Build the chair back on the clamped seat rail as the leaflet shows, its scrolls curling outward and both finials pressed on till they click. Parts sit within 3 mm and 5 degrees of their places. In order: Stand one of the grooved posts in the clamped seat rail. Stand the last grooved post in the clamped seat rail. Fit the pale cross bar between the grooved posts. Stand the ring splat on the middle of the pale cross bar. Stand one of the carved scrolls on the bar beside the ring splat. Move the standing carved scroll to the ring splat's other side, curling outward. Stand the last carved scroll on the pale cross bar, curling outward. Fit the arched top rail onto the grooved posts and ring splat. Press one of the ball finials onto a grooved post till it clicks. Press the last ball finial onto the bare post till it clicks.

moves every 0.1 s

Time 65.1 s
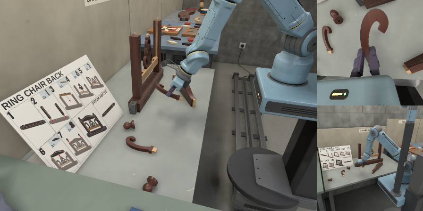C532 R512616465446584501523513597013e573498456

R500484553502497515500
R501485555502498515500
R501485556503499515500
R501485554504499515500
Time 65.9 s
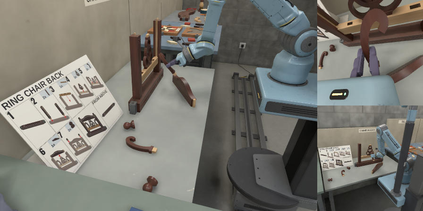C532 R511601511413549507514512598013e567499484

R486478546508503522500
R482476543509505524500
R478476539509506525500
R475477537509506525500
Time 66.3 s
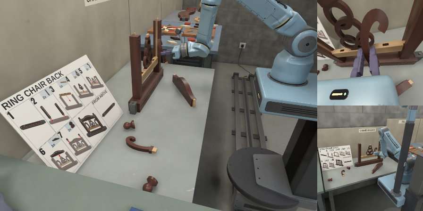C532 R505593528403520516517506598013e563506496

R475482532509506523500
R477488526508506520500
R484499516505505513500
R491507509503503508500
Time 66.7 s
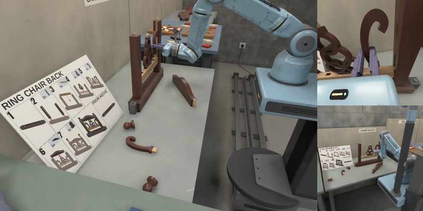C532 R494587542404486526526501597013e559517505

R496509503
R498506501
R500503500
hold
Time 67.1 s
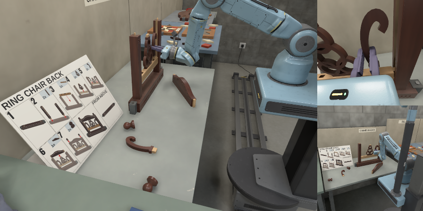C532 R493589542405483526526501596013e557521506

R500501500
hold
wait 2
R500501499
R500502498499500501500
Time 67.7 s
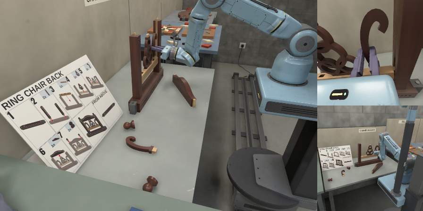C532 R493590542405483526526501596013e557521506

R499502498498499501500
R499502498498499501500
R500503498
R500504499499500500500
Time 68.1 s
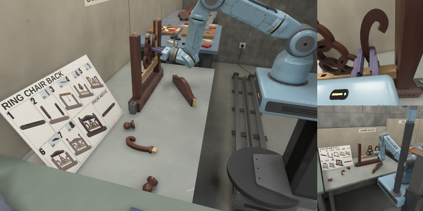C532 R493591541405482526525504597013e557522507

R500505500
R500505500
R500504500
R500504500
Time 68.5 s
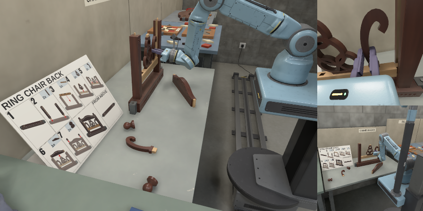C532 R493593541405483526525504597013e556524507

R500505500
R500505500
R500504500
R500504500
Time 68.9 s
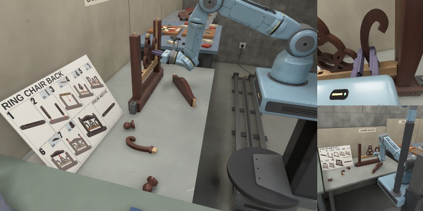C532 R493595541405482526525504597013e555526508

R500504500
hold
R499500500500500500500
R500501500
hold
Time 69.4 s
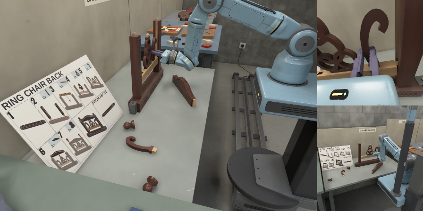C532 R493595541405482526525504597013e555526508

hold
hold
hold
hold
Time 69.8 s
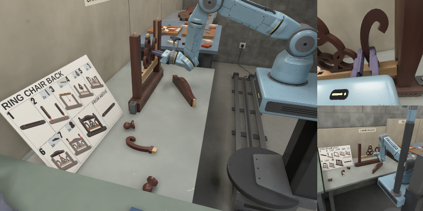C532 R493595541405482526525504597013e555526508

R500501500500500499510
R500501500500500499507
hold
hold
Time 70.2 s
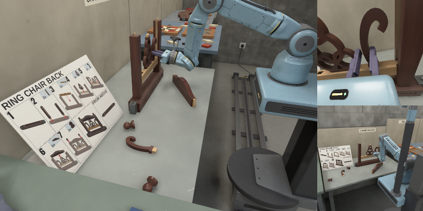C532 R493595541405483526526504597021e555526508

hold
R501500501
R505500502498499500500
R512500500494499500500
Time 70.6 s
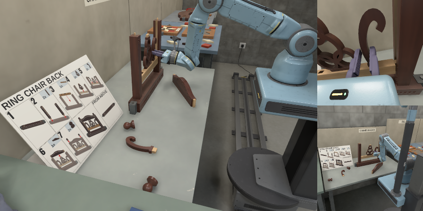C532 R494595542405483526525507597021e556526509

R518499499486498499500
R520498501475497497500
R520496504466497496500
R518494504461498496500
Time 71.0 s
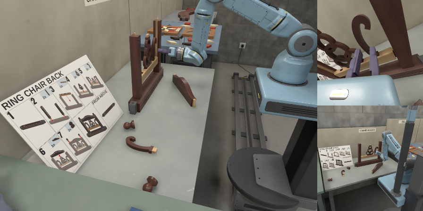C532 R502594542404495526522537590021e561517513

R516493505458500495500
R513492506458502494500
R511493505460504494500
R510492505461506494500e529469510
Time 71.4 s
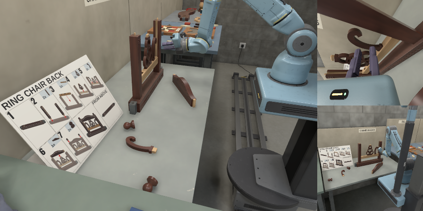C532 R508591545405522523531584545021e572502517

R510493506462509493500e530471510
R509493506463511493500
R508492504463513493500
R507491504463515493500
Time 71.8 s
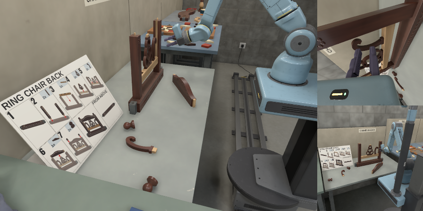C532 R512587547413545520543590488021e584491521

R506491503465516492500
R505492503466518492500
R504491502467520492500
R503491501468522492500
